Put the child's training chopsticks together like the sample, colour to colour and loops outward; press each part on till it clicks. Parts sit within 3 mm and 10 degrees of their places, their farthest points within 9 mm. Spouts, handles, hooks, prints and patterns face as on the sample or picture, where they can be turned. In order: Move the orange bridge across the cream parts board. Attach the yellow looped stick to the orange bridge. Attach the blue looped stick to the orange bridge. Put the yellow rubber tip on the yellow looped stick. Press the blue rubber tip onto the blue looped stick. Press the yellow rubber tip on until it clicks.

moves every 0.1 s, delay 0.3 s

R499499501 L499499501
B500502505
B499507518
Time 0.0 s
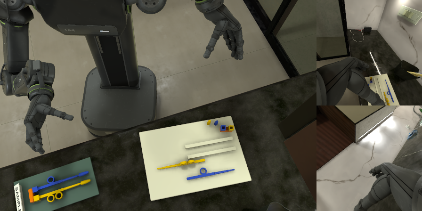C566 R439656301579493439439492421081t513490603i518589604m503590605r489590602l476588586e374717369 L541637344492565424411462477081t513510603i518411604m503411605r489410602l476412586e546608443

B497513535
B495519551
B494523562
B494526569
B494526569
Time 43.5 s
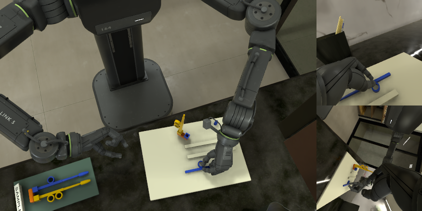C566 R475687299580546461546496589010t513523604i513556606m505536562r492534556l482533550e377643340 L538714293454588492483500598000t513468604i514454605m505464562r492466555l482467550e576654389

L501500489500497500500
L501500492t500501500
L500501496
L501503500
L500504501
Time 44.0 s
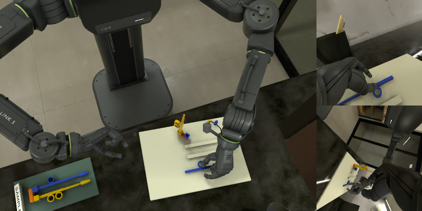C566 R475687299580546461546496589010t513523604i513556606m505536562r492534556l482533550e377643340 L538714290454588491480500598009t513476604i513445605m505464562r492466555l482467550e574655387

hold
hold
L504501502
L509501503t499501500
L516501504
L521501505t497501500
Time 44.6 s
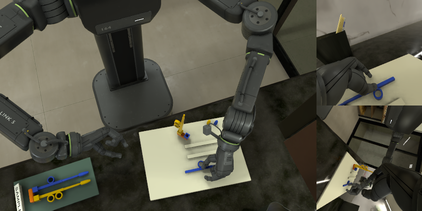C566 R475687299580546461546496589010t513523604i513556606m505536562r492534556l482533550e377643340 L539715289454588490479500598009t513476604i513445605m505464562r492466555l482467550e574656386

L525500506
L528501506
L531501507t496501500
L532501507
L534501507t496501500
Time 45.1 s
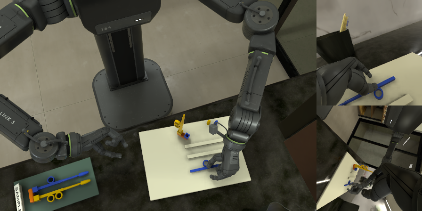C566 R475687299580546461546496589010t513523604i513556606m505536562r492534556l482533550e377643340 L543715290454588490479500598009t514476604i513445605m505464562r492466555l482467550e576658388

L534501507t496501500e506508509
L534501507e505507508
L532501507t496501500e504506506
L530501506
L527501506t496502501
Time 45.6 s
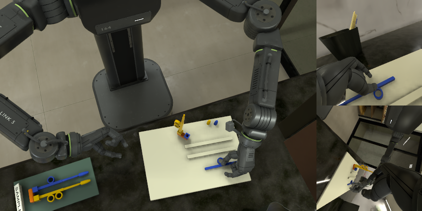C566 R475687299580546461546496589010t513523604i513556606m505536562r492534556l482533550e377644340 L556715292454588490479500598009t514476604i513445605m505464562r492466555l482467550e579661392

L524501505
L519501505t496502500
L513502504
L507501503t495501500
L504498502t495501500
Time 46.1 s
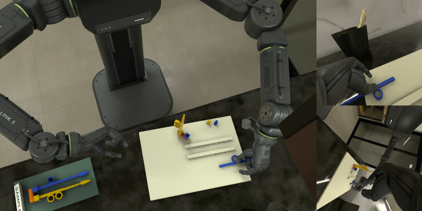C566 R475687299580546461546496589010t513523604i513556606m505536562r492534556l482533550e377643340 L567715294454588490479500598010t513476605i513445605m505464562r492466555l482467550e580663395

L502495502
L505494506
L508494510
L512494514t502500500
L512495515t504499500
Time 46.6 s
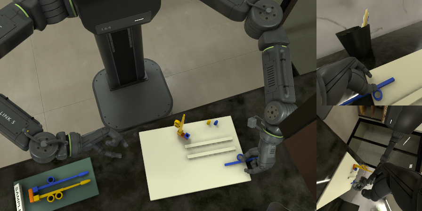C566 R475687299580546461546496589010t513523604i513556606m505536562r492534556l482533550e377643340 L570714294454588490479500598010t511477605i513445605m505464562r492466555l482467550e581663395

L509497512
hold
hold
hold
hold
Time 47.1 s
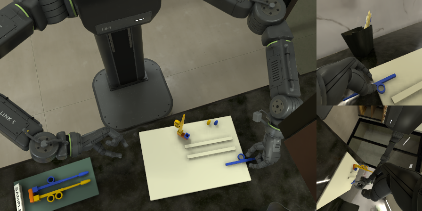C566 R476687299580546461546496589010t513523604i513556606m505536562r492534556l482533550e377643340 L574713298454588490479500598010t511477605i513445605m505464562r492466555l482467550e583663400

L502504502t500497500i500503500
L503509502t500494500i500505500
L503513502i500505500
L501513502t500495500i500506500
L500510502t501495500i501506500
Lt500495500i501506500
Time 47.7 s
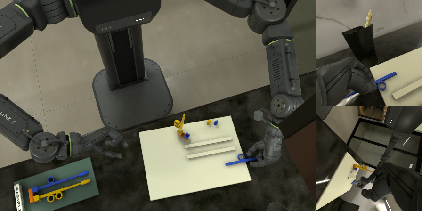C566 R476687299580546461546496589010t513523604i513556606m505536562r492534556l482533550e377643340 L575714299454588490479500598006t512474605i513447606m505464562r492466555l482467550e584663400

Lt500499499i500503499
Lt500495498i501507497
Lt501490496i502511495m500500497r500500498l500500498
Lt501488496i502513495l501500498
Lr500500497
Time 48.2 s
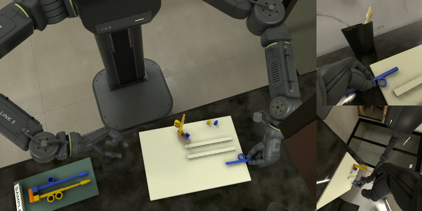C566 R476687299580546461546496589010t513523604i513556606m505536562r492534556l482533550e377643340 L576717300454588490479500598000t513469605i513452606m505464562r492466555l482467550e583665400

Lm500500497l501499498
L500499501r500500498
L500491501m500500497r500500498l500500498
L498482502499502499500
L492476506493508496500m500500497r500500498l500500498e506489509
L485474511487515491500
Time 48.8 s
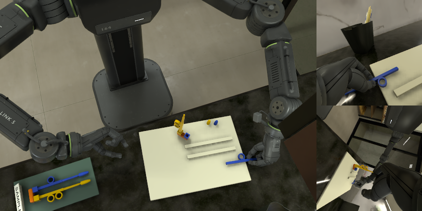C566 R476687299580546461546496589010t513523604i513556606m505536562r492534556l482533550e377643340 L576717299454588490479500598000t513469604i513453605m505463558r492466552l483466547e583665400

L479477515480521487500t501488496m500500498r500500498l500500498
L476479517476526485500
L474481519474528484500m500499498r500499498l500499499
L474482519474530483500
L474483519473530482500
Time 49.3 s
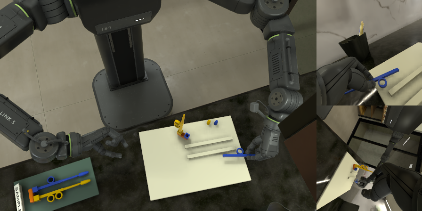C566 R476687299580546461546496589010t513523604i513556606m505536562r492534556l482533550e377643340 L572709302461591485495515599000t513469604i514454605m505463554r492466549l482467544e586662404

L474484519473530482500
L474485520473530483500
L474485520473530483500r499499499l500499499
L473485520473530483500
L474485520473530483500e500513508
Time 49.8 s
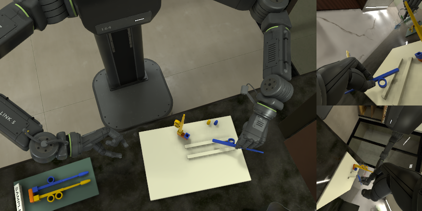C566 R476687299580546461546496589010t513523604i513556606m505536562r492534556l482533550e377643340 L562703308473590466539543582000t512469604i514454605m505462553r492465548l482466544e590668414

L474485520473530483500
L474485520473531483500
L474485519473531482500
L474486519473531482500
L475486518473530482500
